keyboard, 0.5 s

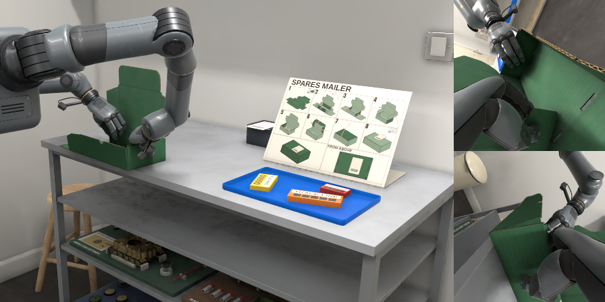R -241 469 1582, 21 76 62, -81 -21 54, 5, tips 16 37 122, 24 57 123, 6 59 123, -14 60 121. L -383 452 1745, 31 90 31, -74 2 67, 8, tips 18 -33 123, 25 -59 124, 6 -57 124, -13 -56 119. Base. Camera 1307, 1 28 96, 100 -2 0

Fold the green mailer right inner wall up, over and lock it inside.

R> x5 thumb 0 -2 1 index 0 1 1 L> a8 r52 s10 k2 q4 j2 z42 thumb -1 18 1 index 2 -18 1 middle 0 -18 0 ring -1 -18 1
